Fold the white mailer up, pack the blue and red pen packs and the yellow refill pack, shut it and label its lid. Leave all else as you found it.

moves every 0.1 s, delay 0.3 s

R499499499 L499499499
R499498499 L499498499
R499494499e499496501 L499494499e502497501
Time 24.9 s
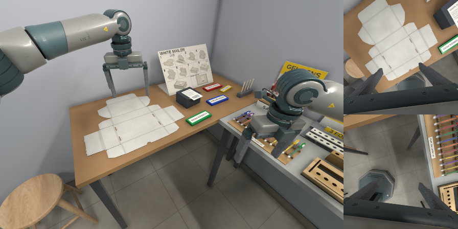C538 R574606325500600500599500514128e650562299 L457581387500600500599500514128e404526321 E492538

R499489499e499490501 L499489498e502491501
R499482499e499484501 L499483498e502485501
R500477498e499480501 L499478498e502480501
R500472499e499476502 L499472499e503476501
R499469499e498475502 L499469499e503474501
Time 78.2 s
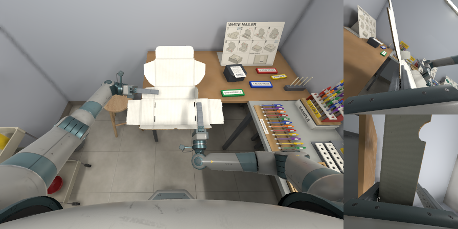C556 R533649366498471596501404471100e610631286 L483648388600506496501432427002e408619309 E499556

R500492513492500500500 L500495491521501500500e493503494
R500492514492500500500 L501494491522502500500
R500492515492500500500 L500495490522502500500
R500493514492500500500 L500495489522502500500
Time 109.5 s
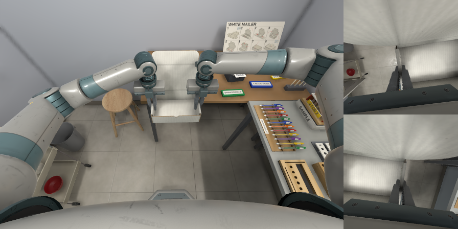C556 R534649363500600500600500503009e610563332 L477650361500600500600500504008e402595323 E499556

hold
R489504503 L489503504
R477508508500501500500 L478507509
R464513513 L465512515501501500500e477496491
R458515516501501500500 L459514518
R459515516 L459514518501501500500
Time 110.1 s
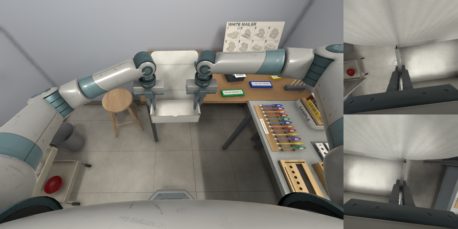C556 R530651364500600499600500503009e607564334 L474651362500600500600500503008e399595322 E499556

R465513513 L465512515
R478508508 L478506509
hold
hold
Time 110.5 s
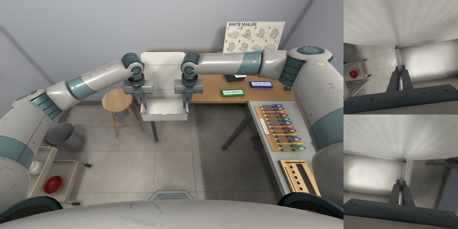C556 R519655369501600500600499502009e597567337 L462656368500600500600500502008e394594319 E499556

hold
hold
R500500499500501500500
B502499500
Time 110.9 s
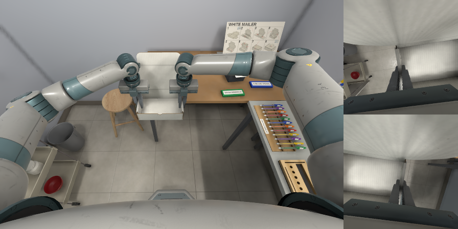C556 R514657370500600500600500502009e591569339 L458657370500600501600500502008e390594317 E499556

R500499499 B508495500
R501499500500500500500 B516489500
B524484500
B532479500
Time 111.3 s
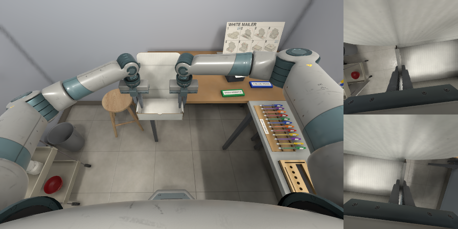C556 R514657371500600500600500502009e591569339 L458657370500600501600500502008e391594318 E499556

B539475500
L501499500500500499500 B544471500
B547469500
B549467500
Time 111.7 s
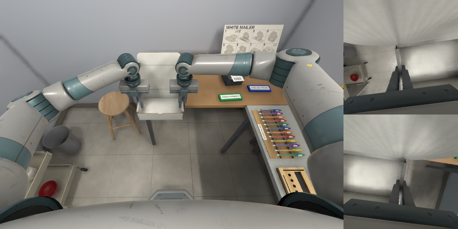C556 R515657371500600500600500502009e590569338 L458657370500600501600500502008e390594316 E499556

B550467500
B549468500
B547469500
B543471500
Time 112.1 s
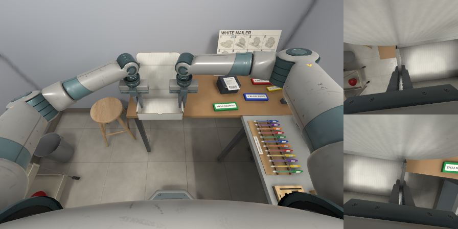C556 R514657371500600500600500502009e589569336 L458657370500600501600500502008e389594315 E499556

B538475500
B532480500
B524484500
B516489500
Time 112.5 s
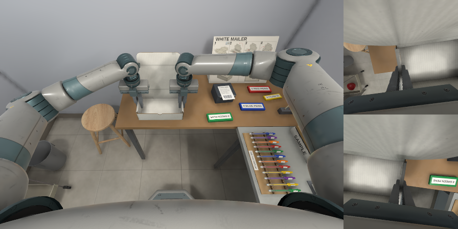C556 R514657370500600500600500502009e589569336 L458657369500600500600500502008e389594315 E499556

hold
hold
hold
hold
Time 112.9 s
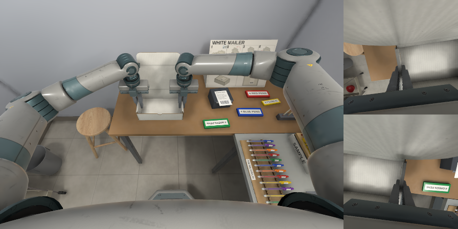C556 R514657370500600500600500502009e590569337 L458657369500600500600500502008e389593316 E499556

hold
hold
hold
R500499498
